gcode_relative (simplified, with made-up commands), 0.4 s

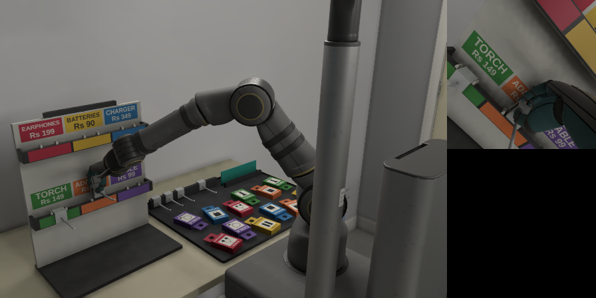R 558 291 202, 27 1 -96, 96 3 27, 16, tips 14 44 100, 18 72 105, 3 73 105. Base. Camera -415 714 682, 70 -63 -34, -67 -75 0

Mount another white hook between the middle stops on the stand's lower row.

G91 G1 X4.8 Y-0.1 Z-3.6 A-0.5 B-0.6 C-0.8 S1.2
